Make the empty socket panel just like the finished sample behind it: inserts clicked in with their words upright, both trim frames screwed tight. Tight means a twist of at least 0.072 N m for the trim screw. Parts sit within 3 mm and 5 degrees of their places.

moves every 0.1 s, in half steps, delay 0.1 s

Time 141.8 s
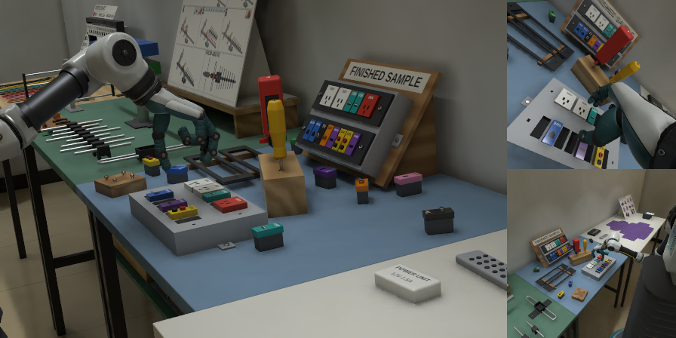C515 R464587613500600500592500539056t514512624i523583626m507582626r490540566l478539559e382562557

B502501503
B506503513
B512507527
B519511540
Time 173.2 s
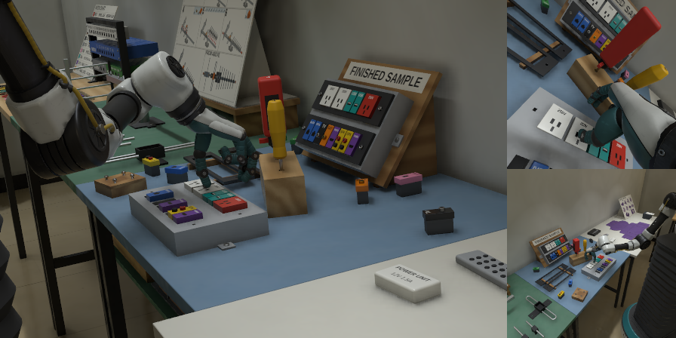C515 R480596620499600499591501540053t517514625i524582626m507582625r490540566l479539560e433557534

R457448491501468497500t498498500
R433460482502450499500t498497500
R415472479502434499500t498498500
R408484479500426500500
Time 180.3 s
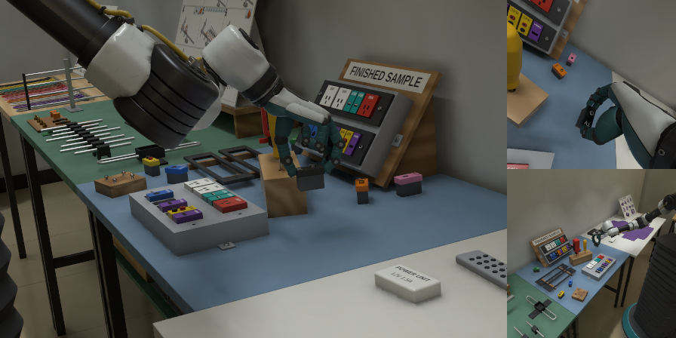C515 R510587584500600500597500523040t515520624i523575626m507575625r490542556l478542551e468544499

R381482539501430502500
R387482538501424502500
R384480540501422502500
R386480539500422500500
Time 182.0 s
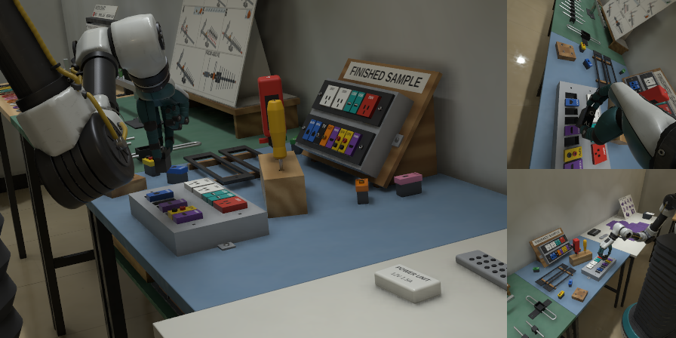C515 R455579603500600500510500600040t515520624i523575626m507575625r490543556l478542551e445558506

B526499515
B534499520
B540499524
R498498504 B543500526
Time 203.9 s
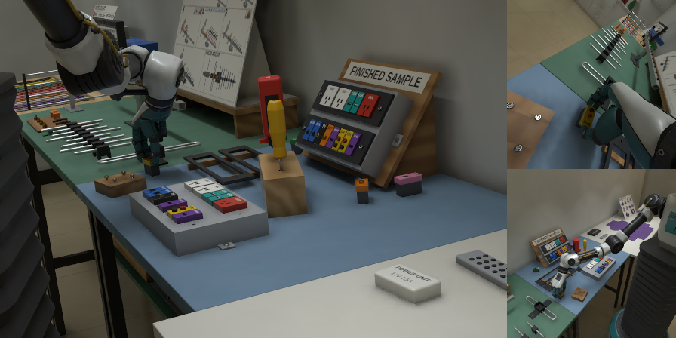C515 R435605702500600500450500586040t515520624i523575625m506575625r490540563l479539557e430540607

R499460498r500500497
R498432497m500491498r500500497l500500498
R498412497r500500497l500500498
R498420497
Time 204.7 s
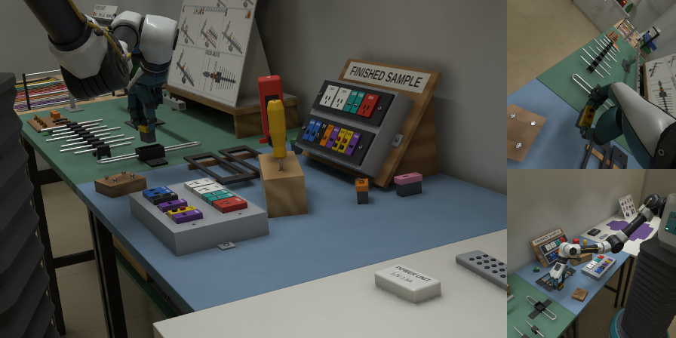C515 R435587702500600500450500587040t515519624i524574625m507574625r491541558l479541552e432541605

hold
R498494497
Rr500501499
hold
B498499495
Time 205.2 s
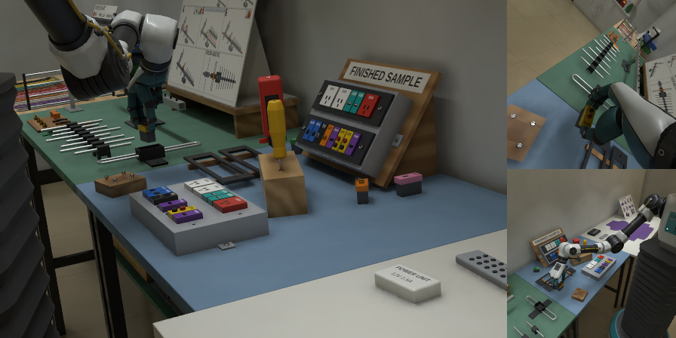C515 R435586702500600500450500586040t515519624i524574625m507574625r490542556l478541551e432541605

B492497481
B485494464
B480492453
B479492452
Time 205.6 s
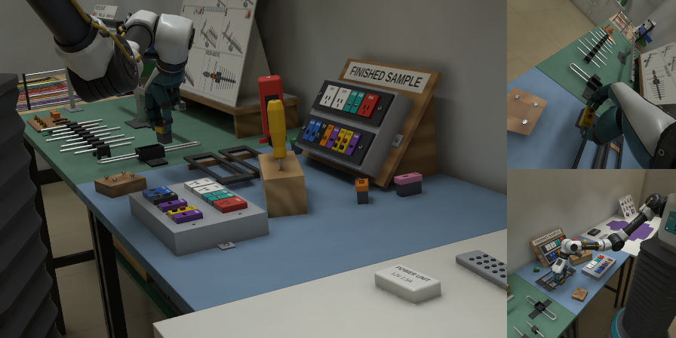C515 R452586690500600500458500591040t515519624i524574625m507574625r490542556l478541551e440542592

R498496497 B483494461
B491496478
hold
hold
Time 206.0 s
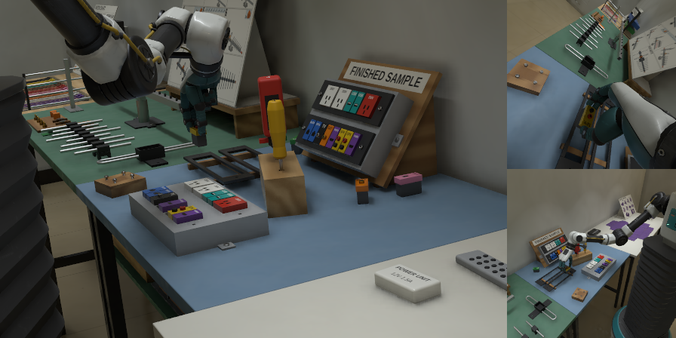C515 R465586677500600501465499594040t515519624i524574625m507574625r490542556l478541551e445541583

hold
hold
hold
hold
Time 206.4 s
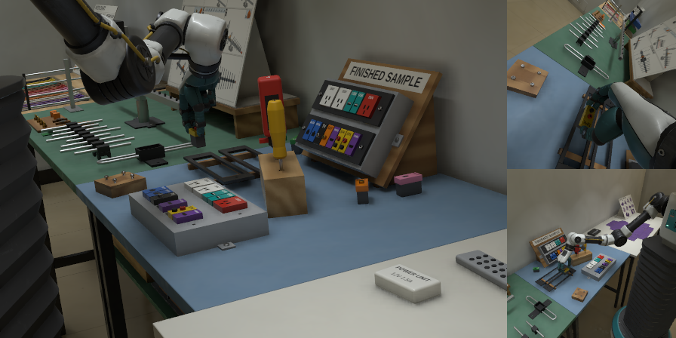C515 R465586679500600500465500594040t515519624i524574625m507574625r490542556l478541551e445541584

hold
hold
hold
hold
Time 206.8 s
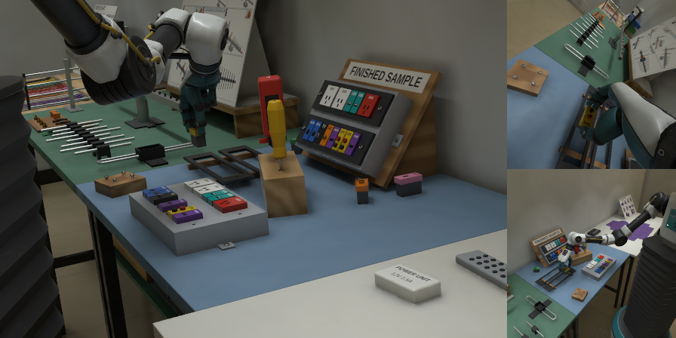C515 R465586679500600500465500594040t515519624i524574625m507574625r490542556l478541551e445541584

R498496480500492500500
R497496460500480500500
R497496425500462500500
R495496398500446500500
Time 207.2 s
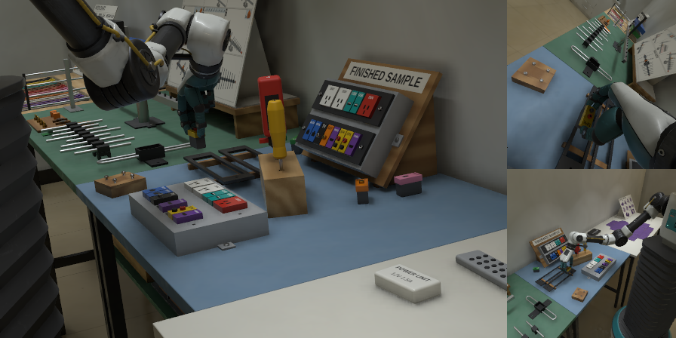C515 R464586672500600500453500588040t515519624i524574625m507574625r490542556l478541551e449544578

R494498378500434500500
R491498370498428501500
R491496365498426501500
R492496367498428501500
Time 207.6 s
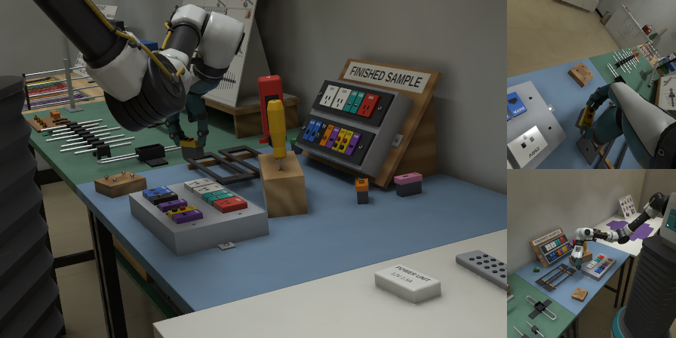C515 R463586647501600501418500557040t515519624i524574625m507574625r490542556l478541551e460548561

R491496365498428501500
R491498365497426502500
R492498367497428502500
R493498369498428504500
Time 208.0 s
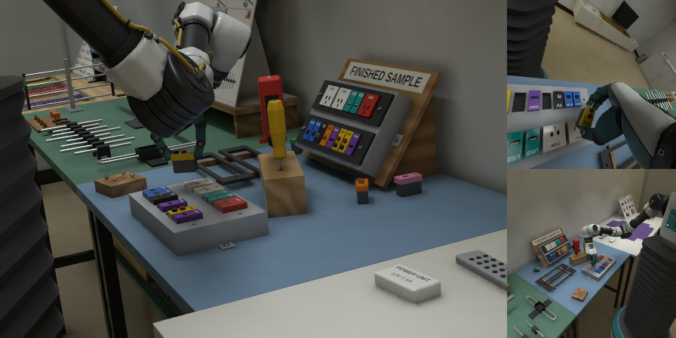C515 R462586620501600501400501510040t515519624i524574625m507574625r490542556l478541551e471546544

R492500371498430501500
R492504383498436501500
R494514413498452501500
R496520444498470501500
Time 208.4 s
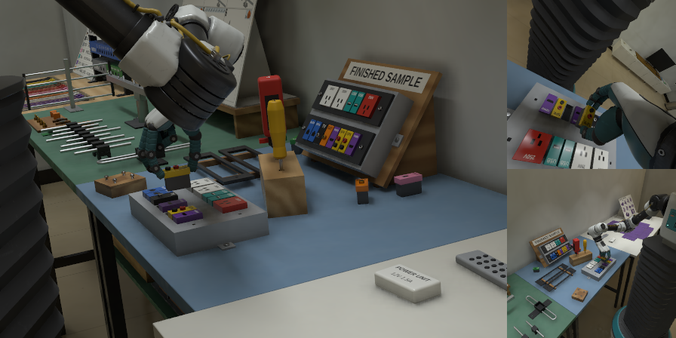C515 R461587599500600501405501470040t515519624i524574625m507574625r490542556l478541551e477542532

R497516472498484501500
hold
hold
hold
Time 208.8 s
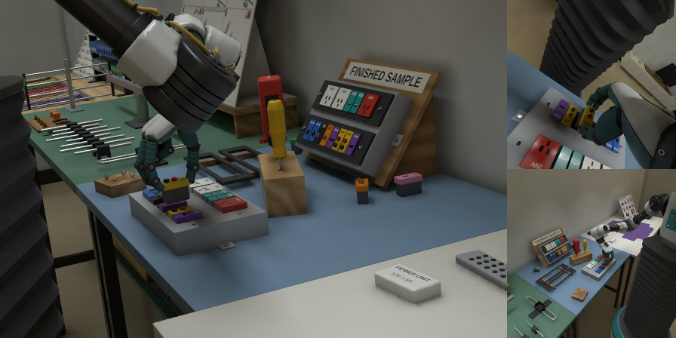C515 R461590593500600501408500460040t515519624i524574625m507574625r490542556l478541551e477541528

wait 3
R498498501
hold
Rt502516497r500501499
hold
hold
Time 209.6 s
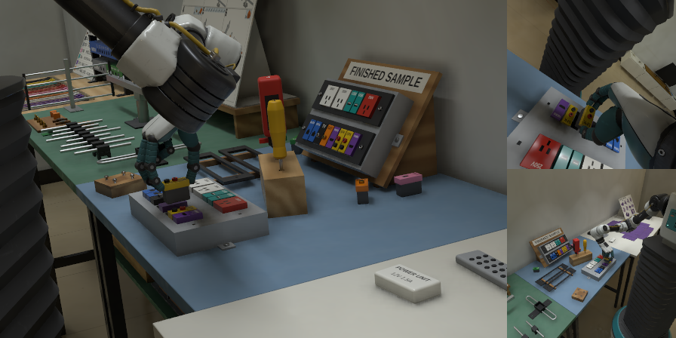C515 R461590593500600500408500461040t516519624i524574625m507574625r490543556l478541551e477542528

R497506502497500499500
R497516502
R497520502
R498518501
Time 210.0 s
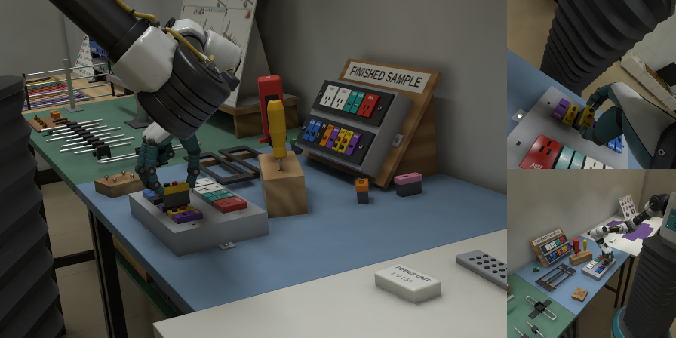C515 R460593594500600499408499461040t516519624i524574625m507574625r490543556l478541551e474544529

R497514499499500498500
R497514499
R498524501
R498534501
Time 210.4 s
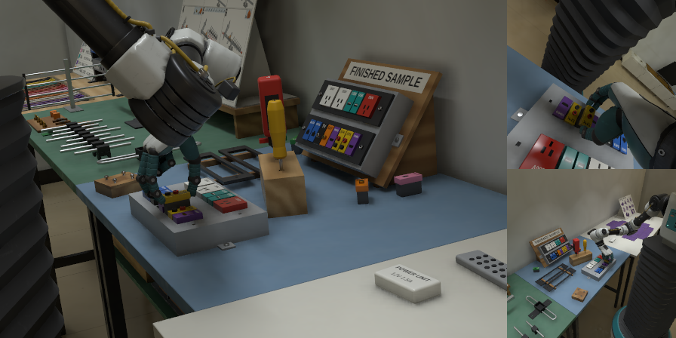C515 R460597593500600499408500461040t516519624i524574625m507574625r490543556l478541551e471547530

R497526499
hold
hold
hold
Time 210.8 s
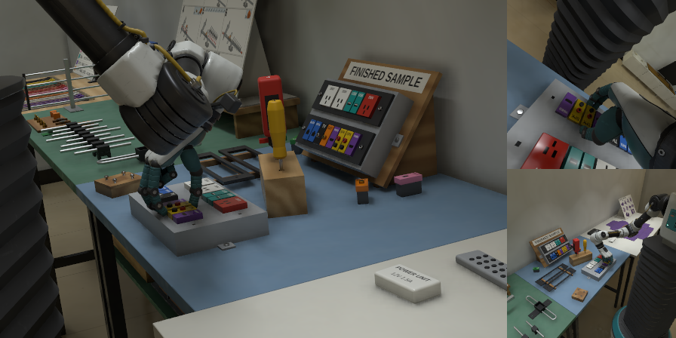C515 R460601593500600499408500461040t516519624i524574625m507574625r490543556l478541551e469549530

R498498501t500508499i499496499m500496499
Rt501500500i500500501m500499500
R498496501t500498500i500502500m500502500
R498490501t500496500i500504500m500504500
R498472501t499494500i500507500m500507500r500499502l500499502
R500456500i500505500r500497503l500499504
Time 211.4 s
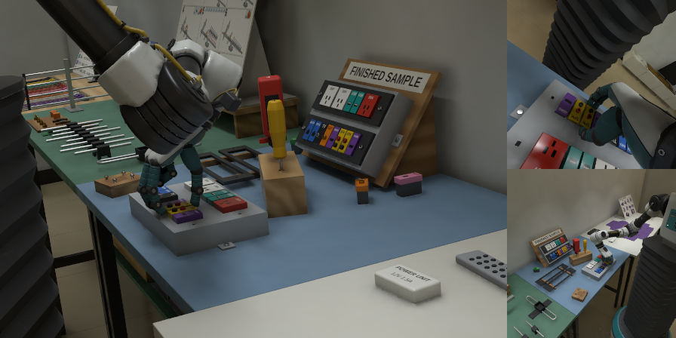C515 R460599594500600499408500461049t516514624i524579625m507579625r490543556l478541552e470548530

R512464504504500495500r500498506l500499503
R523484512505500490500t500499500r500499504l501499505
R530498515506500487500l501499504
R527502514506500487500r500500502l501499504
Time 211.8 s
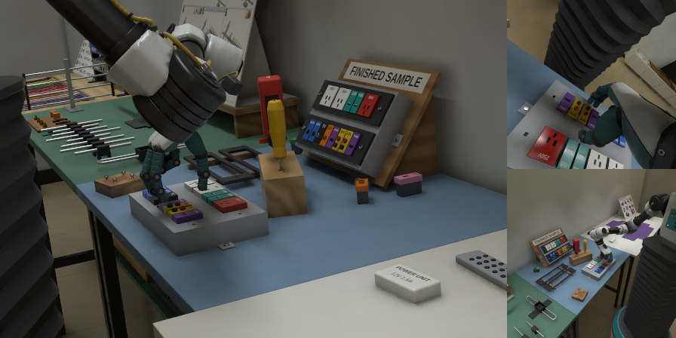C515 R465595595506600502408506461055t515511624i524581625m507582625r490541562l479539557e474545530

R518508510504500491500r500500502l500500502
R507516503r500500502
R498522501r500500502
R497524499r500500502
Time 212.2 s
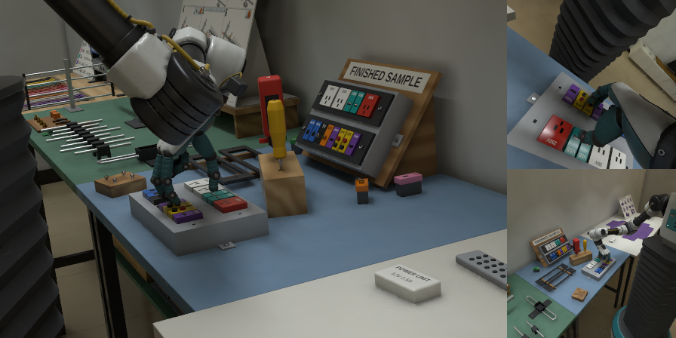C515 R467597597509599504409510461055t515511624i524581625m507581625r490540564l478539559e472546531

R500522500r500500502
Ri499502501
Rm500503501
Ri500504502m500504502
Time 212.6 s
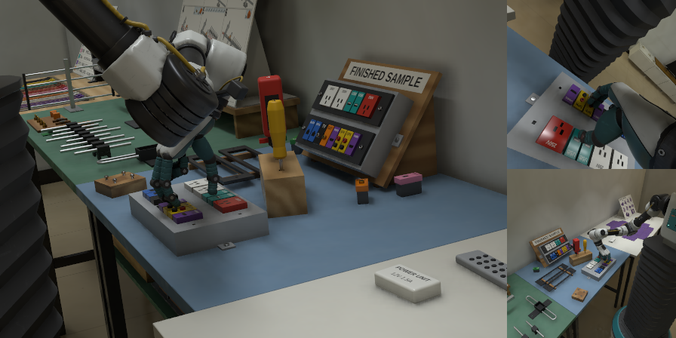C515 R467598596508600503409509460054t515511624i524580624m506580624r490540566l478539559e471547531

R501518502
R500504500i500504502m500504502
R498478501i500505501m500504501
R498458501m500504501
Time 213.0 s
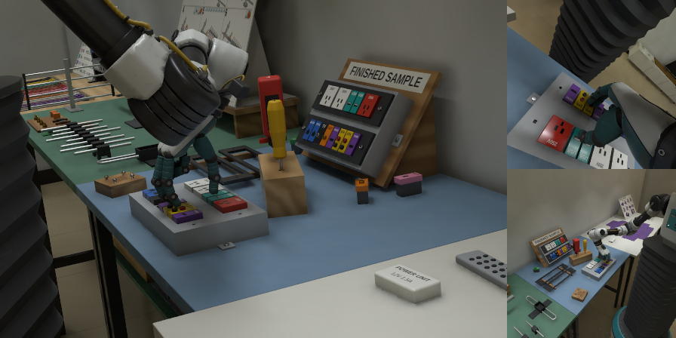C515 R468597596508600503408509461057t515511624i524583626m506583626r490540566l478539559e473546531

R498444501i500501499m500501500
R512450493502502499500i500498499m500499499
R537460484501506502500m500498499
R571474471499510505500
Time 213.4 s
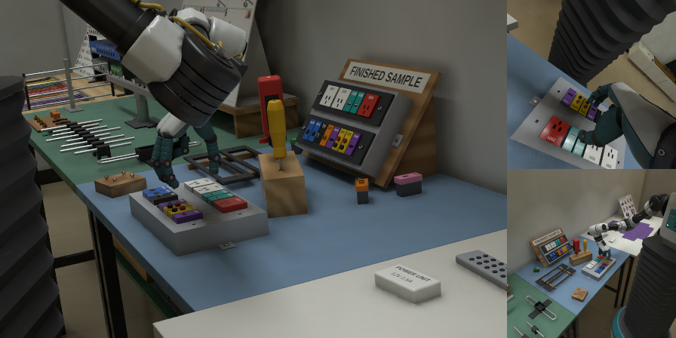C515 R470588596510599504408510462057t515511624i524583625m506584625r490540566l478539559e479540529

R603486461498514508500i500499500
R624494453498518508500
R632496451498518508500
R627496458498522508500
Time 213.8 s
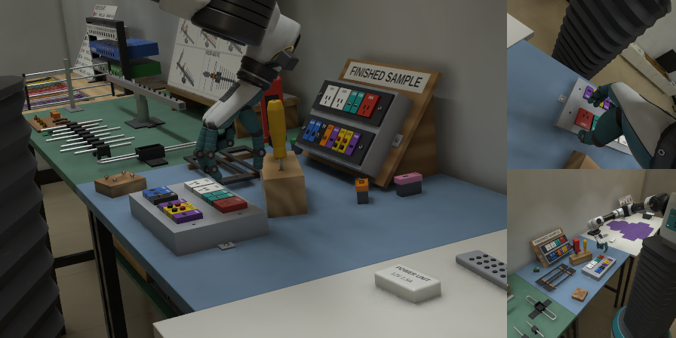C515 R491586587505600501404505471056t515511624i524582625m506583625r490540566l478539559e496516524

R613496471498530508500
R591498492499542505500
R566502516498556501500
R548504537499566498500
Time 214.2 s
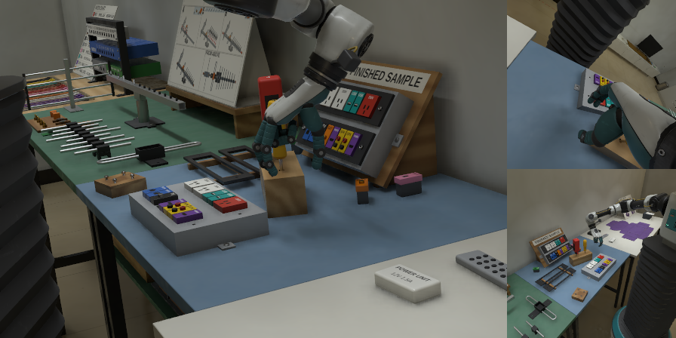C515 R514586584500600500400500501056t515511624i524582625m506583625r490540566l478539559e499509526

R540504546499572498500
R537502550500574500500
R537502550500574500500
R537502550501574497500
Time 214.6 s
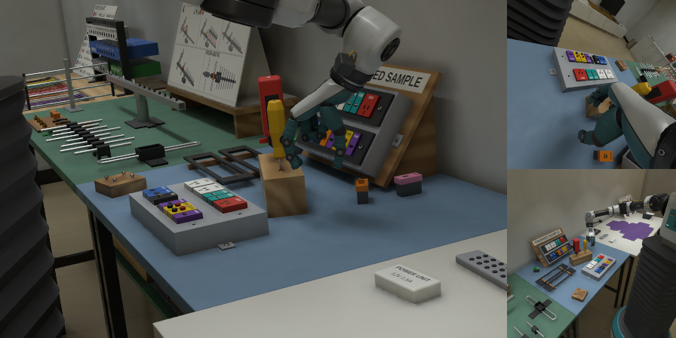C515 R523588594499600499413499550056t515511624i524582625m506583625r490540566l478539559e498511528

R537504550501574497500
R537504550502576499500
R535504551502576499500
R535502551499576498500
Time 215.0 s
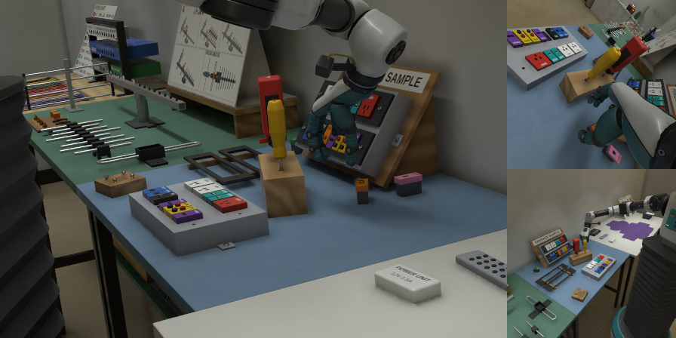C515 R531589604499600500450500587056t515511624i524582625m506583625r490540566l478539559e498512528

R535502551499576498500
R533502550502570499500
R530504545502564499500
R521518534501548497500
